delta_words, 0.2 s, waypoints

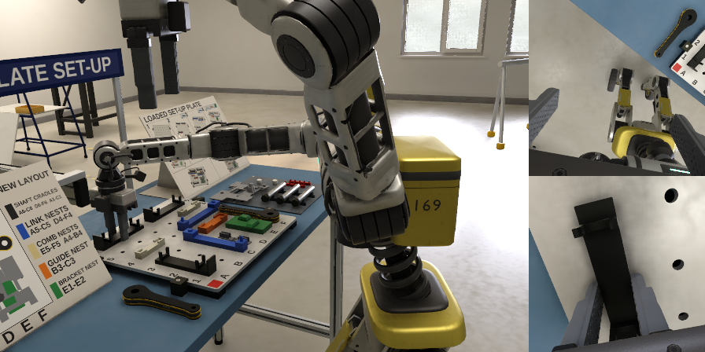R -387 505 1103, 0 100 0, 89 0 -46, 29. L -143 90 649, 0 100 0, 6 0 100, 110. Base. Camera 1403, -1 31 95, 100 4 0

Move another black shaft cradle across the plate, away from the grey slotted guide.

R down 1 tipaway 0 close 9 L right 0
